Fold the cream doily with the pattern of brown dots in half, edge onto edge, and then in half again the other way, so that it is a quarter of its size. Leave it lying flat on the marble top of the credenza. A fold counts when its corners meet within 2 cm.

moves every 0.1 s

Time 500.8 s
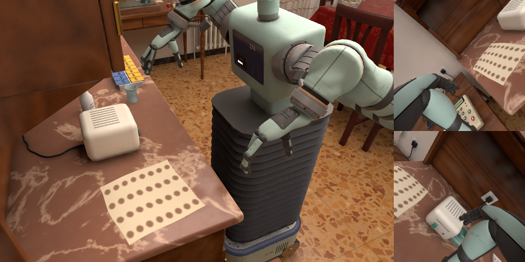C537 R475590443500600500408500460081t513490603i518589604m503590605e473526522 L531596355500600500592500540081t513510603i518411604m503411605e617588368

R501499501 L501498502m500501500
R499499488499499500500t500506501i500494501m500494500 L495503502t500494501i500506501m500506500
R495501467498498499500t500511501i500489501m500488500 L485510502501498501500t500489501i500511501m500512500
R493503454498497499500t500511501i500488501m500488500 L479514501t500488501i500512501m500512500
R493506452498496499500t500509500m500493500 L477516501501498501500t500493500i500505500m500503500
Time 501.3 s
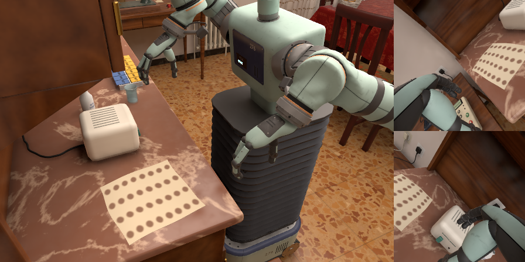C537 R472592428502600499410501457065t513501605i518577606m503578605e474529512 L524601355500600501591500542064t513499605i518423606m503422605e614586366

R493508456497496499500t500511501i500494501 L477516502501498501500t500489501i500506501m500503500
R494509460496496499500t500501500i500499500m500498500 L478515503501498501500t500499500i500501500m500503500
R494510463496496500500t500501500i500498499m500496500 L479514504501498501500t500498500i500503500m500505500
R493512466496496500500 L478514503501498502500i500501499m500504500
R493514470497496499500t500502500m500499500 L478515502502497502500t500501500i500499500m500501500
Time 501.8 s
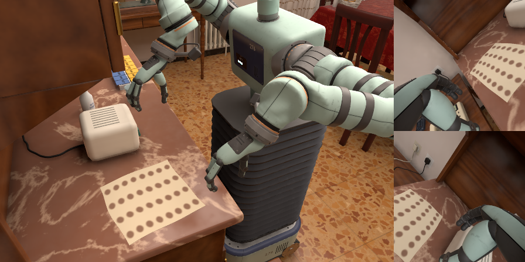C537 R469598407504600494413501451055t513505605i518573605m503574605e475540496 L512611356498600504589500545056t513494605i518427606m504427605e607580363

R492515473497497499500t501518498i500490500m500494499 L478515502t500485499i500508500m500506500
R492516478496497499500t500500499i500500501m500499500 L478514502501498501500t500499500i500501500m500501500
R492517484496496499500t500496500i500502500 L478514502501497502500t500491499i500507499m500504499
R491518489 L478514503501497502500t500507500i500497500m500498500
R491519492498498500500 L478515503501498501500i500497500
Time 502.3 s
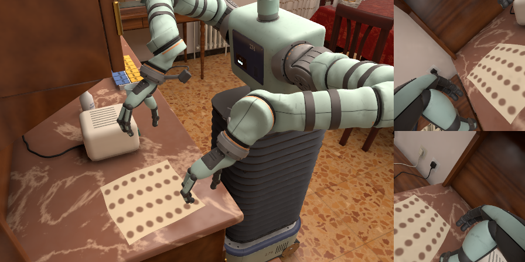C537 R464608396506599491416500446053t513507605i518572605m503572605e474551488 L499620356497600506587500550048t513490605i518430606m504429605e596566362

R491521494 L478515502501498501500
R492525496 L478514502501498502500
R492529496 L478514502502498502500
R493531497 L478515502502498501500
R494533497 L478515502501498501500
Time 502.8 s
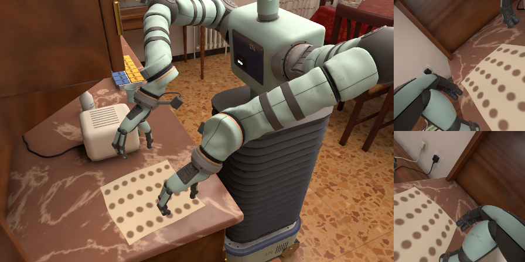C537 R459624393507599490416500445054t513506605i518573605m503572605e473562484 L486629357495599509585499553054t513494605i518428606m504428605e575548367

R495535498 L478515503501498502500
R498526500 L484511503501498501500
R500510501 L493503502
R501500502
hold
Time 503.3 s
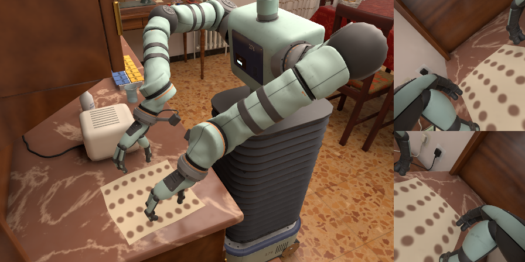C537 R458634392506599490416500445054t513506605i518573605m503572605e473569482 L481634357494599510584500555054t513494605i518427606m504428605e564547369

hold
hold
hold
R501497503 L501497503
hold
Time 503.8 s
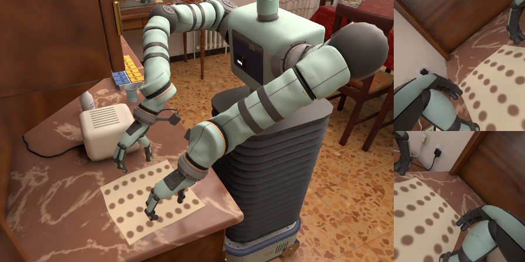C537 R458633392507599490416500445054t513506605i518573605m503572605e473569482 L481633357494599510584500554054t513494605i518427606m504428605e564547369

hold
hold
hold
R500509502t500501500i500499500m500499500 L500509502t500498500i500501500m500501500
R500519502t500505500i500496500m500498500 L500519503t500495500i500504500m500502500
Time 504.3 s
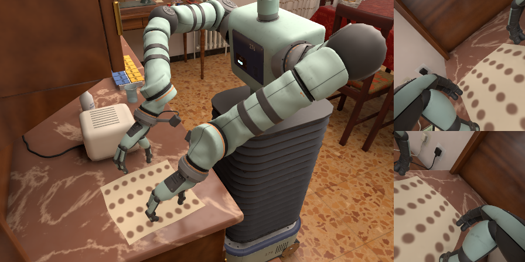C537 R458636393506599490416500445053t513507605i518572605m503572605e473569482 L481636357494599510584500555053t513493605i518428606m504428605e563548369

R501519502t500501500i500499500m500499500 L500519503t500499500i500501500m500501500
R501514502t500505500i500496500m500497500 L501514501t500494500i500504500m500503500
R501509502t500499500i500501500m500500499 L501509501t500501500i500499500m500500499
R501505502m500501500 L501505502m500499500
R501502502m500501500 L501502502m500499500
